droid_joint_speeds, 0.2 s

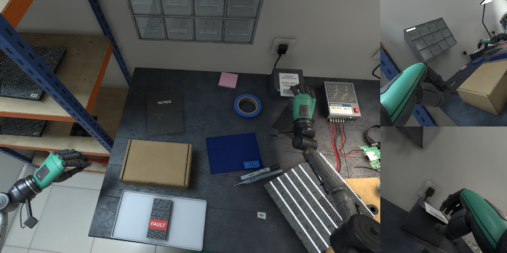R joints 44 57 -51 56 -79 -28 154, 675 -578 82, 77 -28 -58, 54 -20 81, 30, tips 15 24 125, 21 69 125, 4 69 125, -13 70 122, -27 72 109. L joints 31 51 -20 89 125 -51 -68, 563 204 159, 28 -62 -73, -43 60 -67, 0, tips 14 -42 123, 21 -51 126, 4 -49 125, -13 -51 122, -28 -53 109. Torso joints 219. Base. Camera 254 -105 862, 45 -6 -89, -24 -97 -5

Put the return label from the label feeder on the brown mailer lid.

[0.13, -0.11, -0.04, -0.21, -0.18, 0.06, 0.15, 0.69, 0.000, 0.000, 0.000, 0.000, 0.000, 0.000, 0.000, 0.000, 0.000, 0.000, 0.000, 0.000, 0.000, 0.000, 0.000, 0.00, 0.00, 0.00, 0.00, 0.00, 0.00, 0.00, 0.99, 0.000, 0.000, 0.000, 0.000, 0.000, 0.000, 0.000, 0.000, 0.000, 0.000, 0.000, 0.000, 0.000, 0.000, 0.000, 0.000, 0.000, 0.000, 0.00]
